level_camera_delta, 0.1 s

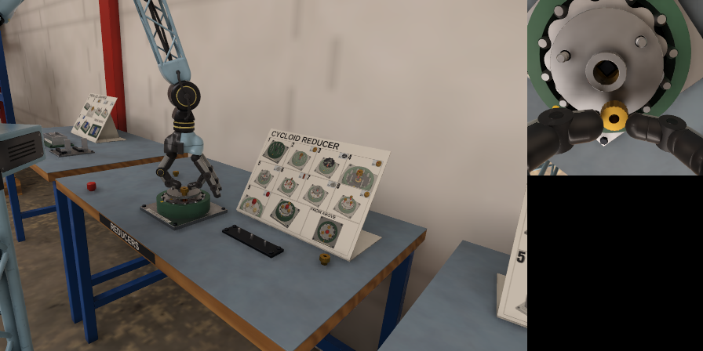R -224 337 946, -1 100 0, 100 1 6, 18, tips 0 -22 158, 30 100 174, 0 19 161, -30 101 174. Camera 432, 2 29 96, 100 -5 0

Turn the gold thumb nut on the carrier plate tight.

R499501502499559500486t500517490i500500500m500472482r500500500
